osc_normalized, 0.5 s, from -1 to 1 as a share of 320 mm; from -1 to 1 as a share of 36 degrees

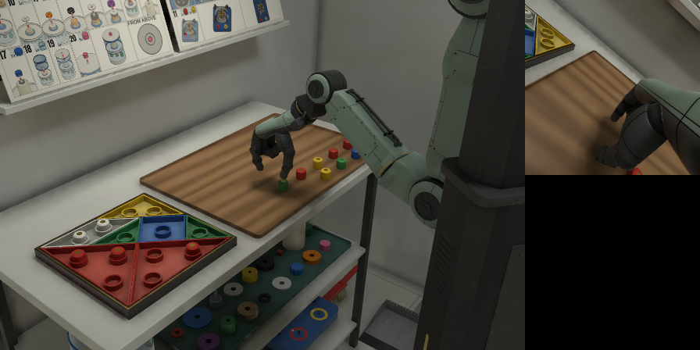R 448 253 70, 0 1 -100, 75 66 1, 31, tips 19 21 148, 20 91 150, 8 52 89, -14 49 80. Base. Camera -735 565 718, 85 -21 -48, -23 -97 1

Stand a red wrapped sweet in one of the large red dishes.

[0.142, -0.262, -0.027, 0.000, 0.000, 0.000, 0.46, 0.000, 0.000, 0.000, 0.000, 0.000, 0.000, 0.000, 0.000, 0.000, 0.000, 0.000, 0.000, 0.000, 0.000, 0.000]
